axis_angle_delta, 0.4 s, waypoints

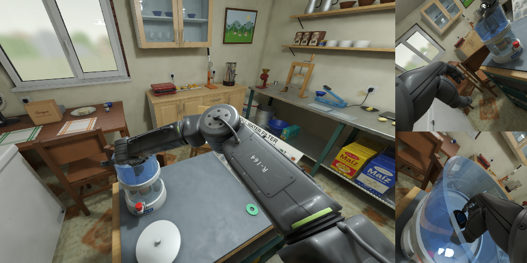R 631 -9 204, 1 0 -100, 97 -26 1, 22, tips 14 16 91, 14 62 92, 5 38 53, -9 36 47, -19 35 43. L 460 349 261, 28 -12 -95, -87 39 -31, 40, tips 12 -13 104, 20 -66 105, 5 -65 105, -9 -33 56, -18 -32 50. Base. Head -26 32. Camera 135 -37 664, 76 -37 -53, -44 -90 0

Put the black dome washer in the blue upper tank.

right position: 0.0 0.0 0.0; rotation: 0.52 0.44 -0.73 0.5; gripper: 1.9; thumb: 0.0 0.1 0.0; index: 0.0 0.0 0.0; middle: 0.0 0.0 0.0; ring: 0.1 -0.1 0.1; little: 0.1 -0.1 0.1
left position: 0.0 0.0 0.0; rotation: 0.60 -0.80 0.02 0.1; gripper: 3.9; thumb: 0.0 0.0 0.0; index: 0.0 0.0 0.0; middle: 0.0 0.0 0.0; ring: 0.0 0.0 0.0; little: 0.0 0.0 0.0
base: 0.0 0.0 0.0
head: 0.1 0.0
